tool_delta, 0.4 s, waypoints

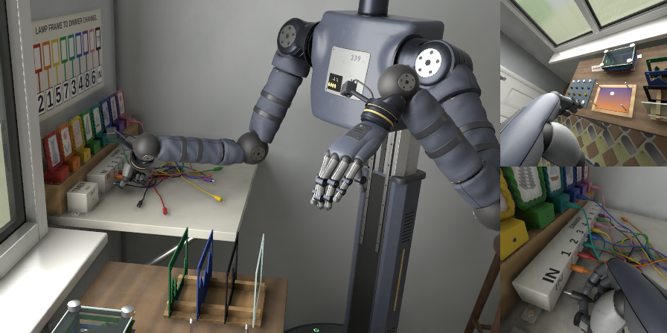R -344 631 1531, -47 88 5, 11 0 99, 0, tips 18 37 106, 18 58 108, 6 44 65, -10 42 58, -22 41 53. L 185 386 952, 0 100 0, 79 0 61, 96, tips 15 12 123, 21 -106 124, 4 -106 125, -13 -107 122, -28 -104 102. Base. Camera 646, 2 34 94, 100 -5 0

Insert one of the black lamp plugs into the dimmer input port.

R511501503498499501500t500503499i500497498m500500500r500500500l500500500 L500500500 B500500500
